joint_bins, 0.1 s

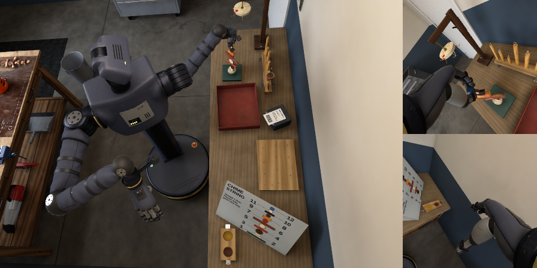R joints 93 31 -67 116 -115 105 -104, 497 -75 1362, 0 0 -100, 100 0 0, 96, tips 15 -12 123, 21 106 124, 4 106 125, -13 107 122, -28 104 102. L joints -32 5 115 105 17 -86 21, -225 632 1094, 0 -1 -100, 58 -81 1, 14, tips 16 -32 124, 23 -60 125, 6 -63 125, -10 -40 59, -21 -40 53. Torso joints 923. Camera 783 125 2424, -39 7 -92, 43 90 -12

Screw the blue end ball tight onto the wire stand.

128 128 128 128 128 128 128 255 128 128 128 128 128 128 128 128 128 128 128 128 128 128 128 118 124 128 120 161 136 91 0 128 127 127 128 129 128 128 129 128 128 128 128 128 128 128 128
